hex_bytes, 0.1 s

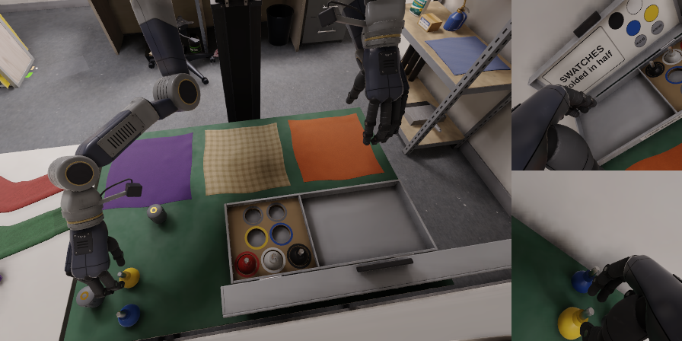R -307 572 99, 3 98 -17, 15 -18 -97, 33, tips 14 23 124, 24 71 125, 7 71 125, -10 40 66, -21 39 59. L 217 384 374, 0 100 0, -14 0 99, 96, tips 15 12 123, 21 -106 124, 4 -106 125, -13 -107 122, -28 -104 102. Base. Camera 638, -1 84 54, 100 1 0

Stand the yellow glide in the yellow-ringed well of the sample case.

7FC7FB825800800800A7C800800800800800800800800800800800800800800800800800800800800800000800800800800800800800800800800800800800800800800800800
